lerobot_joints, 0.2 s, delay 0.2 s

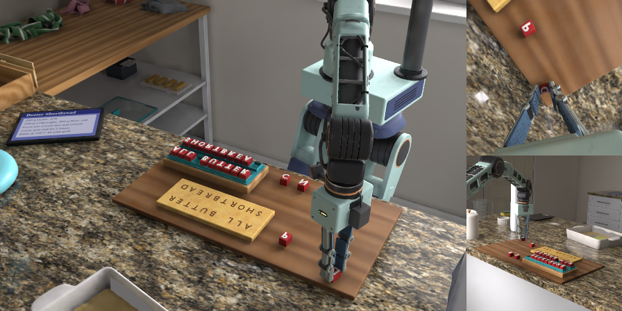R joints -31 60 6 54 -6 66 131, 586 361 43, 0 0 -100, -100 9 0, 23. Torso joints 416. Base. Camera 1244 753 785, -59 -59 -55, -70 72 -2
{"j1.pos": -30.5, "j2.pos": 60.0, "j3.pos": 5.8, "j4.pos": 53.7, "j5.pos": -5.9, "j6.pos": 66.4, "j7.pos": 131.0, "grip.pos": 17, "t1.pos": 416.3, "forward.pos": 0.0, "left.pos": 0.0, "turn_left.pos": 0.0}

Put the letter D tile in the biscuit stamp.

{"j1.pos": -29.8, "j2.pos": 57.6, "j3.pos": 6.5, "j4.pos": 56.4, "j5.pos": -6.4, "j6.pos": 66.3, "j7.pos": 127.6, "grip.pos": 13, "t1.pos": 416.4, "forward.pos": -0.2, "left.pos": 0.1, "turn_left.pos": 0.0}
